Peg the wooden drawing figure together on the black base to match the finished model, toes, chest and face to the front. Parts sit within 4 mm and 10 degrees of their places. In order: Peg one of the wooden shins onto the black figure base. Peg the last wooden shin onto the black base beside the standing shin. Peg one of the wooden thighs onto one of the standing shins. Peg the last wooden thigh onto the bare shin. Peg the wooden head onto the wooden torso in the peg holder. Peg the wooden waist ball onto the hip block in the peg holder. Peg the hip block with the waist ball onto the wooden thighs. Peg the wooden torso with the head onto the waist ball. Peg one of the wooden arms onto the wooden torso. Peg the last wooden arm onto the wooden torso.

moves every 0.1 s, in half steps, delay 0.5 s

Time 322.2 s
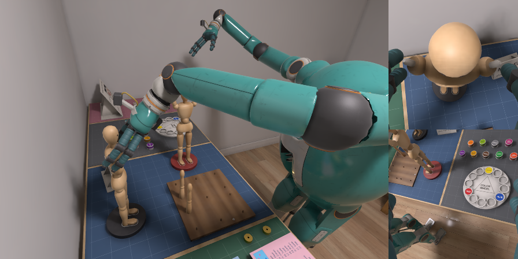C530 R511541533459567438436528572126t500425646i512574647m488574647e595542549 L454575358435575490483498599108t500563646i512438646m488439647e551531317

L552488506500504504500
L550506503502510508500
L548530499504516514500
L551550496505520520500
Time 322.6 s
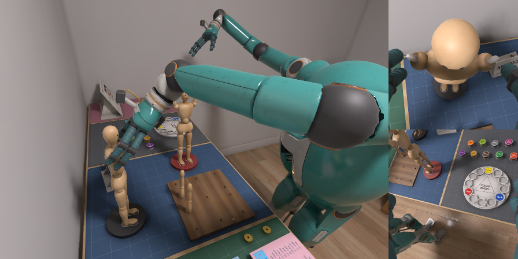C530 R511541533459567438436528572126t500425646i512574647m488574647e595542549 L458572359435575490483498599108t500563646i512438646m488439647e553528315

L555560495504524523500
L557562494505526525500
L556562497506526526500
L556564497506528526500
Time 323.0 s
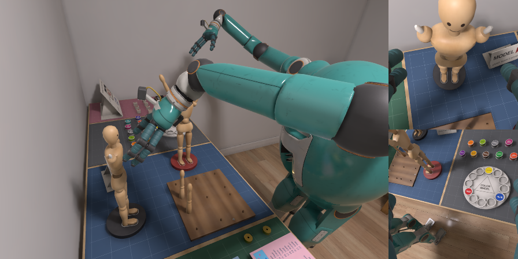C530 R511541533459567438436528572126t500425646i512574647m488574647e595542549 L469573359429571496490496599108t500563646i512438646m488439647e559528305

L547554498504524523500
L534536499502516515500e537546471
L521522504501512509500e527556479
L517520506502510508500e533586481
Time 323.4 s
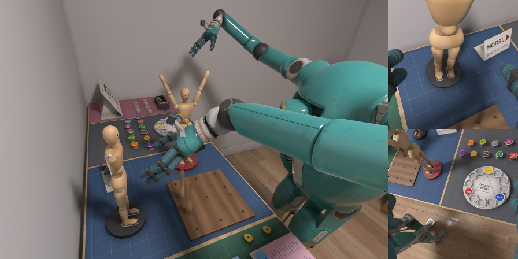C530 R511541533459567438436528572126t500425646i512574647m488574647e595542549 L481586359418556512509491599108t500563646i512438646m488439647e570537291

L518522499502508508500e544608484
L516518495501508509500e549608489
L518522494501508509500e555606498
L525532495502510511500e569620506
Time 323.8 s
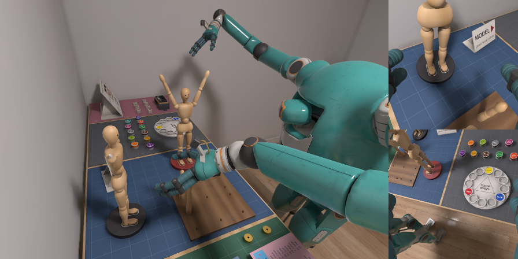C530 R511541533459567438436528572126t500425646i512574647m488574647e595542549 L489594359415545525524491597108t500563646i512438646m488439647e579549284

L531538493504514514500e585620510
L537548492503516517500e590604514
L543550493504520523500e592582515
L552560497505524525500e594562514
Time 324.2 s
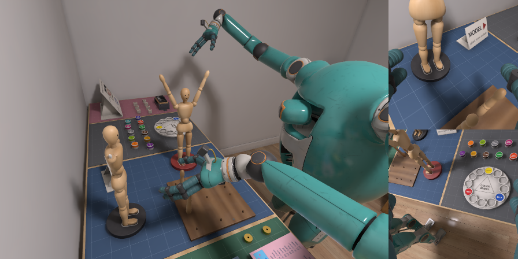C530 R511541533459567438436528572126t500425646i512574647m488574647e595542549 L492599359414540531531491595108t500563646i512438646m488439647e589571281

L555564498505526525500e582542510
L549554497504524523500e561520506
L540548497506518518500
L530530499504514514500
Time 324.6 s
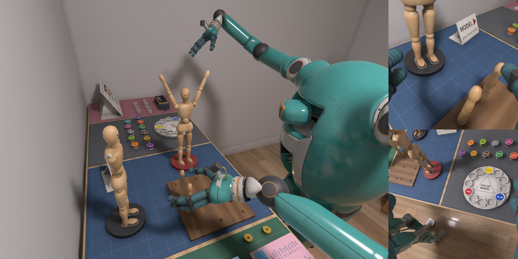C530 R511541533459567438436528572126t500425646i512574647m488574647e595542549 L500607358414528543543494590108t500563646i512438646m488439647e607593284

L517520502
hold
L500500500
hold
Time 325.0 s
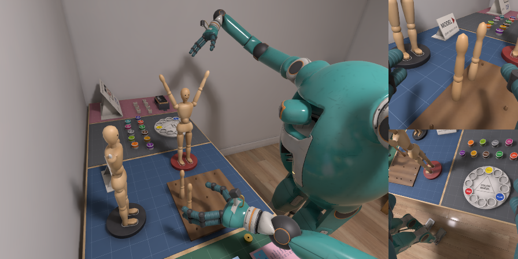C530 R511541533459567438436528572126t500425646i512574647m488574647e595542549 L510618357419512557557498582108t500563646i512438646m488439647e621598285

hold
hold
hold
L498498501
hold
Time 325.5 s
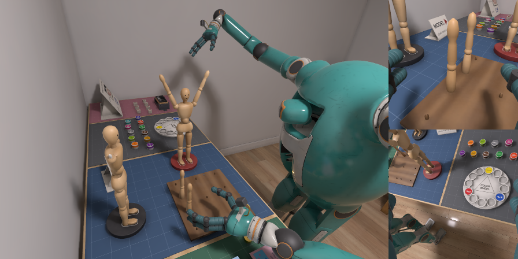C530 R511541533459567438436528572126t500425646i512574647m488574647e595542549 L513621357420509560560500580108t500563646i512438646m488439647e622598285

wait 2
L498500501t500491500i500509500m500508500
L497500502t500486500i500513500m500512500
L495502503i500513500m500512500
L493502504i500513500m500512500
L492500507t500497500i500513500m500512500
L492500507t500497500i500513500m500512500
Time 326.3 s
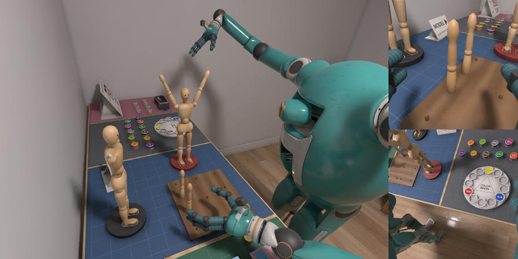C530 R511541533459567438436528572126t500425646i512574647m488574647e595542549 L512621357420509560560500580105t500562646i512440646m488440647e622598285

L491502508t500494500i500512500m500512500
L489502509t500491500i500512500m500512500
L487502510t500491500i500512500m500512500
L487502510t500490500i500505500m500506500
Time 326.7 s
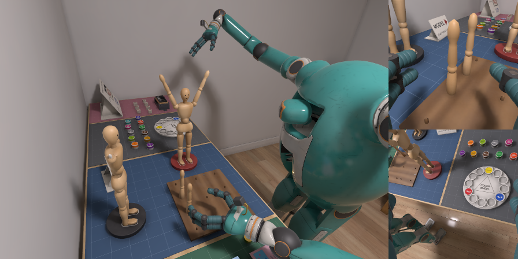C530 R511541533459567438436528572126t500425646i512574647m488574647e595542549 L511621358420509560560500580077t500550646i512456646m488455647e620599286

L488502507t500488500i500505500m500505500
L488504507t500488500i500503500m500504500
L489504509t500499500i500501500m500502500
L489502509t500496499i500505499m500506499
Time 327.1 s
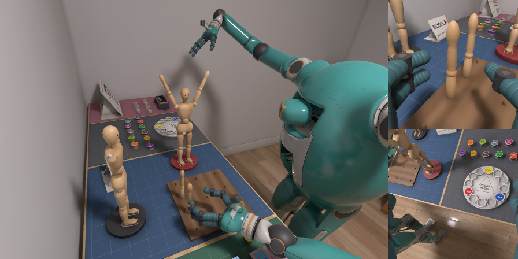C530 R511541533459567438436528572126t500425646i512574647m488574647e595542549 L509621360420509560560500580054t500541646i512471646m488469647e618600287

L491502508t500498500i500500501m500501500
L490504506t500493499i500503500m500503500e486498499
L491504505t500497500i500499500m500499500e486498499
L491502505t500498500i500502500m500501500e488500503
